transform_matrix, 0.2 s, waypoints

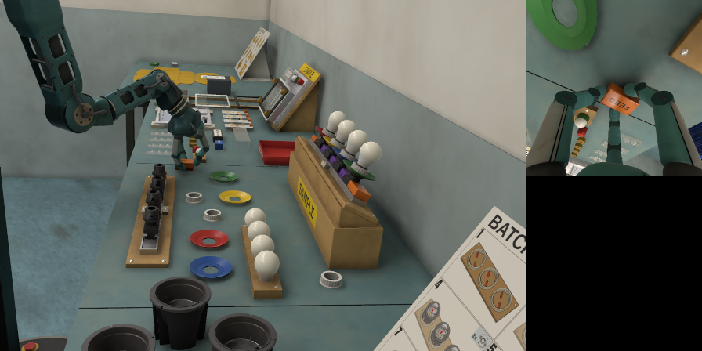R 354 346 825, 6 16 -98, -99 -8 -7, 33, tips 0 -22 153, 23 13 154, -22 13 154. Base. Camera 598 -1069 1318, -2 94 -34, 100 5 7
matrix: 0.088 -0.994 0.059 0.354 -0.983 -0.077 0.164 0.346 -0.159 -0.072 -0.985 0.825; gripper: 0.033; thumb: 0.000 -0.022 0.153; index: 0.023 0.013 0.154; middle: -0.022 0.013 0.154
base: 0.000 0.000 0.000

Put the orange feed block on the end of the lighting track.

matrix: 0.088 -0.994 0.059 0.354 -0.983 -0.077 0.165 0.346 -0.159 -0.073 -0.985 0.832; gripper: 0.018; thumb: 0.000 -0.017 0.151; index: 0.010 0.006 0.149; middle: -0.011 0.006 0.148
base: 0.000 0.000 0.001
